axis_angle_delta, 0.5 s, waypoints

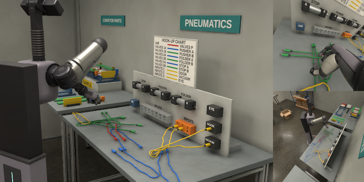R 429 -55 957, 44 16 -89, 35 -94 0, 16, tips 14 20 90, 14 60 92, 5 36 62, -8 34 55. Base. Camera -1077 -1247 1488, 84 50 -23, 51 -86 1

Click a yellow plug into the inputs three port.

position: 0.3 20.1 -4.1; rotation: 0.05 -0.08 1.00 23.1; gripper: 1.6; thumb: 0.0 0.0 0.0; index: 0.0 0.0 0.0; middle: 0.0 0.0 0.0; ring: 0.0 0.0 -0.1
base: 0.0 0.0 0.0
